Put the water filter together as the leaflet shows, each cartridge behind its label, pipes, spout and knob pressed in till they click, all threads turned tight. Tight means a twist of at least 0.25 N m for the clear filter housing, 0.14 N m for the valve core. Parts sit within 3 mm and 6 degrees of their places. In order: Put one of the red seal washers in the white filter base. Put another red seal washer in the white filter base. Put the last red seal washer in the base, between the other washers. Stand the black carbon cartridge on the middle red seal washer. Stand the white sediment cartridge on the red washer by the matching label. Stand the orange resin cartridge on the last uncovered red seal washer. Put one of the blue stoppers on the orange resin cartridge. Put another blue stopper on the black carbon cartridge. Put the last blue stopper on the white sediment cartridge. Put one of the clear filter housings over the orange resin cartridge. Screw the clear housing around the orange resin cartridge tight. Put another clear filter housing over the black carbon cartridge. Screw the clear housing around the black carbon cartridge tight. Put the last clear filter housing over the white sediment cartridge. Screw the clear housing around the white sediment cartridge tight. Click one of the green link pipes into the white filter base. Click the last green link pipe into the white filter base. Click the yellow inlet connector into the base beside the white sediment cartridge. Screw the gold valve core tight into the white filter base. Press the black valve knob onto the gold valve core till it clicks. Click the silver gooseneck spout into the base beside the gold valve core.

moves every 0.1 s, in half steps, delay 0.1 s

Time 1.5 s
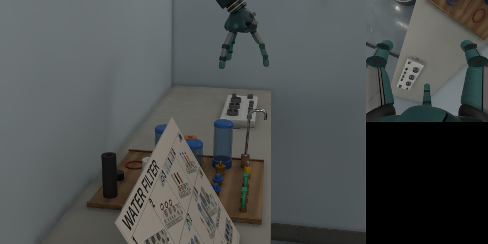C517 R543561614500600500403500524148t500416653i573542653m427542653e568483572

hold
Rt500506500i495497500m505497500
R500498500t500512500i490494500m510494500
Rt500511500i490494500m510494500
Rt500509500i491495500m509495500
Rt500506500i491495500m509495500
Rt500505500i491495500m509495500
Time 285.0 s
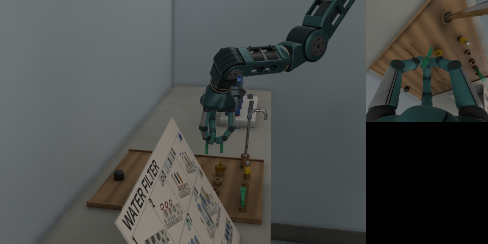C517 R520605559495600503511503401009t500484653i509505649m489506651e583541572

R476506563498562506500t499531480i484484486m522478480
R479508563496564507500i484484486m522478480
R480510562496564507500i484484487m522478481
R485514563495564506500i485484487m522478481
R487514562494564508500i485484487m521478480
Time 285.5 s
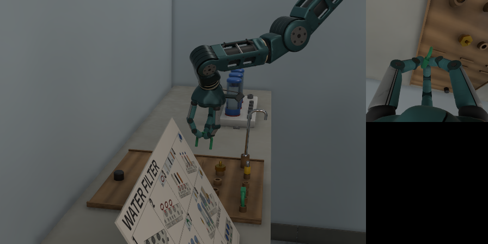C517 R514608576491600504453499412009t500484653i509505649m489506651e572535578

R490514559495562509500t499531479i485484487m521478480
R493514559495562509500t499531479i485484487m521477480
R494512557494564508500t499531479i486484488m521477481
R495512556494564508500t499531479i486484488m521477481
R497510554494562508500t499531479i486484488m521477481
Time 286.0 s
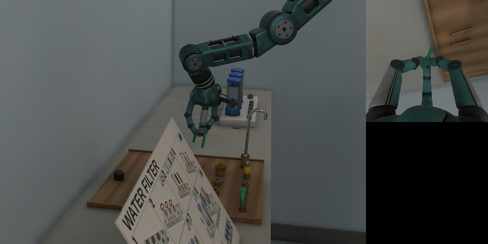C517 R512612592486599505412490453009t500484653i509505649m489506651e566532589

R499510554491562508500t499531479i487484489m520477481
R504510552491564508500t499531479i487484489m520477481
R506508552492564506500t499532479i487484489m520477481
R508506550492562506500t499532479i488484489m520476481
R512504551491562508500i488484489m520476481
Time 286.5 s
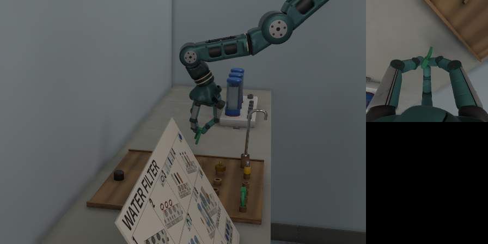C517 R512614606483598507402483511009t500484653i510505649m489506651e567533600

R518504551491562508500t499532478i488484489m519476481
R520502551491562508500t499532478i489484490m519476481
R526500550491562508500t499532478i489484490m519476481
R533498551489564507500t499532478i489484490m519476481
R542498553489564507500t499532478i490484490m519476481
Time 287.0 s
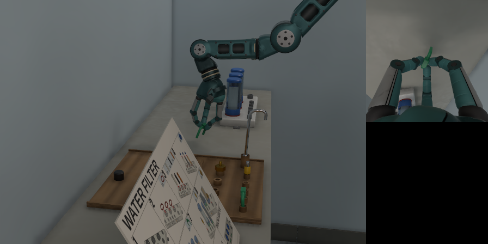C517 R518615620481598509426480564009t500484652i510506649m489506651e577541610

R549494554488562508500t499532478i490483491m519475482
R559492554490562510500t499532478i490483491m519476482
R569490555488562508500t499532478i490483491m519476482
R578488557488562508500t499532478i490483491m519476482
R584484559488562508500t499532478i490483491m519476482
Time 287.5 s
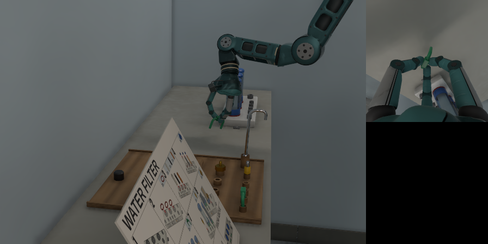C517 R533612634480597510476485596010t500485652i510506650m489506651e597551614

R590482561486562507500t499532478i491483491m519476482
R593480564486562507500t499532478i491482491m518476482
R590478567485562506500t499532478i491482491m518476482
R586478569485562506500t499532477i491482491m518476482
R578476572485560503500t499532477i492482491m518476482
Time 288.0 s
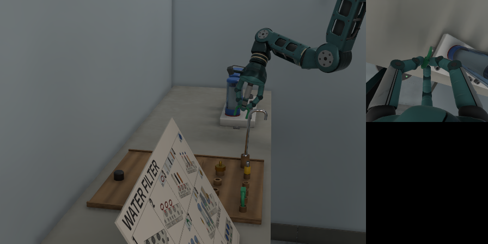C517 R557607651478597508533499594010t500485652i510506650m489506651e616557612

R569476573485560503500t499532477i492482491m519476482
R556476577485562503500t499532477i492482491m519476482
R543476577483562502500t499532477i492481491m519476482
R530476577483562499500t499530480i494483493m517478485
R520478579483562499500t499525486i497487496m512482490
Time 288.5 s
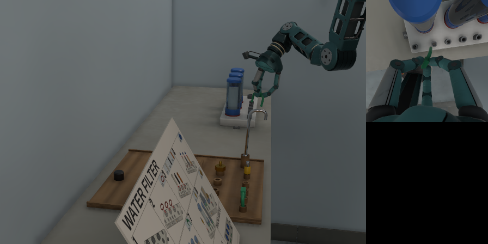C517 R573600671479598505579513560010t500485652i510506650m489506651e621556616

R509482580484562497500t499525485i497487495m512482489
R501486581484562497500t499525485i497487495m512482489
R493492580485560496500t499528482i495486494m514481488
R489498579485560496500t499531479i492484492m517480485
R484514573485556496500t499532478i489483490m520478482
